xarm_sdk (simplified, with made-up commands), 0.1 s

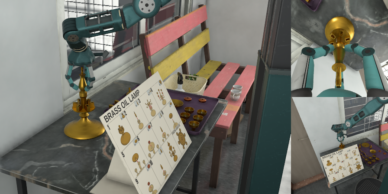R 584 16 190, 0 -1 -100, 9 100 -1, 31, tips 0 -24 151, 20 12 152, -20 12 152. Base. Camera 201 1290 718, 10 -91 -40, -99 -12 3
arm.set_servo_cartesian([584.3, 16.0, 189.8, -179.6, 0.1, 175.0])
arm.set_gripper_position(178)
arm.move_thumb(0.0, -24.4, 151.3)
arm.move_index(20.2, 11.7, 151.5)
arm.move_middle(-20.5, 11.8, 151.7)
base.move(0.0, 0.0, 0.0)

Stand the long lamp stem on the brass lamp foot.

arm.set_servo_cartesian([583.6, 15.9, 189.4, -179.8, 0.1, 175.8])
arm.set_gripper_position(186)
arm.move_thumb(0.0, -24.7, 151.1)
arm.move_index(21.0, 12.5, 151.5)
arm.move_middle(-21.2, 11.6, 151.7)
base.move(-0.1, 0.0, 0.0)
